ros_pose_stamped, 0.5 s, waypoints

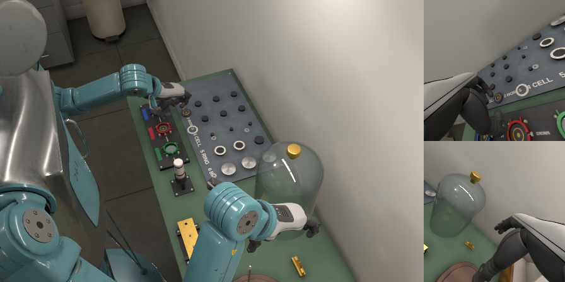R 478 -284 218, 0 0 -100, 100 0 0, 96, tips 15 -12 123, 21 106 124, 4 106 125. L 409 276 41, 0 3 -100, -92 -40 -1, 22, tips 16 -21 106, 17 -72 108, 7 -44 74. Base. Camera 261 -584 955, 18 61 -77, 94 -33 -4
right_pose: {position: {x: 0.4776, y: -0.2837, z: 0.2183}, orientation: {x: 0.707, y: 0.707, z: 0.000, w: 0.000}}
right_gripper: {position: 0.0960}
right_thumb: {thumb_x: 0.0150, thumb_y: -0.0120, thumb_z: 0.1231}
right_index: {index_x: 0.0212, index_y: 0.1056, index_z: 0.1243}
right_middle: {middle_x: 0.0040, middle_y: 0.1063, middle_z: 0.1253}
left_pose: {position: {x: 0.4092, y: 0.2765, z: 0.0415}, orientation: {x: -0.837, y: 0.547, z: 0.007, w: 0.011}}
left_gripper: {position: 0.0218}
left_thumb: {thumb_x: 0.0164, thumb_y: -0.0212, thumb_z: 0.1064}
left_index: {index_x: 0.0165, index_y: -0.0724, index_z: 0.1080}
left_middle: {middle_x: 0.0065, middle_y: -0.0437, middle_z: 0.0741}
base: {forward: 0.0000, left: 0.0000, turn_left: 0.000}

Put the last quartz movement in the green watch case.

right_pose: {position: {x: 0.4779, y: -0.2836, z: 0.2183}, orientation: {x: 0.707, y: 0.707, z: 0.000, w: 0.000}}
left_pose: {position: {x: 0.4441, y: 0.2947, z: 0.0324}, orientation: {x: -0.947, y: 0.322, z: 0.000, w: 0.001}}
left_gripper: {position: 0.0224}
left_thumb: {thumb_x: 0.0169, thumb_y: -0.0213, thumb_z: 0.1066}
left_index: {index_x: 0.0162, index_y: -0.0730, index_z: 0.1081}
left_middle: {middle_x: 0.0065, middle_y: -0.0438, middle_z: 0.0736}
